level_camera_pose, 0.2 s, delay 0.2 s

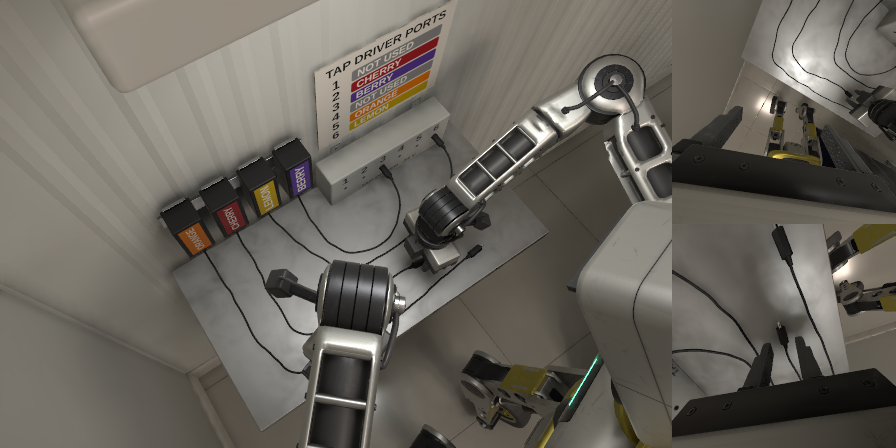R 169 917 329, 0 100 0, 44 0 -90, 32. L 18 642 117, 0 100 0, 63 0 78, 110. Base. Camera 967, 0 92 40, 100 0 0
R542729332500600500544500410032 L505660279500600500563500578110 B500500500

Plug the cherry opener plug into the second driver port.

R542732333500600500545500411032
